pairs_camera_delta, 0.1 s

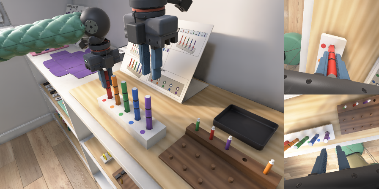R 21 -54 405, 7 83 56, 65 39 -65, 24. L -127 -41 640, 6 82 57, 75 -41 51, 17. Camera 435, -6 -82 -56

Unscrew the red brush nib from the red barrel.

R: position x=+0 y=+0 z=+0 | L: position x=+0 y=+0 z=-1 rotation rx=-1.1 ry=-12.9 rz=-9.4 grip=+15
